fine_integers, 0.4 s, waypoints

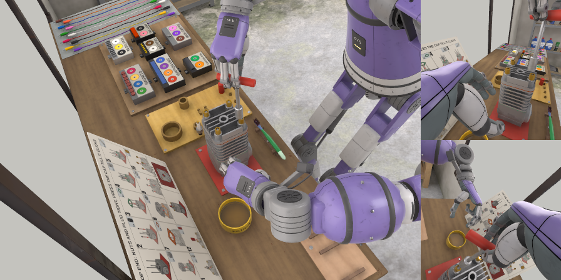R 437 35 360, 3 3 -100, 75 66 4, 12, tips 15 33 124, 24 60 125, 6 59 126, -10 42 57. L 488 178 214, -40 -48 -78, -64 76 -13, 49, tips 15 -15 124, 24 -78 126, 6 -79 125, -10 -41 66. Base. Camera 678 537 891, -18 -57 -80, -89 43 -11
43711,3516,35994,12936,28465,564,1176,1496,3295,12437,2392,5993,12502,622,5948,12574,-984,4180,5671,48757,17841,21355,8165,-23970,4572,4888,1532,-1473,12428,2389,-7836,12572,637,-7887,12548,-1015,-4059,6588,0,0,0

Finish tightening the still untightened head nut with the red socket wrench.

48944,3518,35766,16810,26348,480,0,1695,5022,11833,2269,5271,12249,565,5002,12173,-981,4173,5672,48768,17842,21343,8163,-23968,4573,4883,1529,-1417,12428,2387,-7835,12572,640,-7890,12555,-1019,-4077,6531,-15,-6,-2
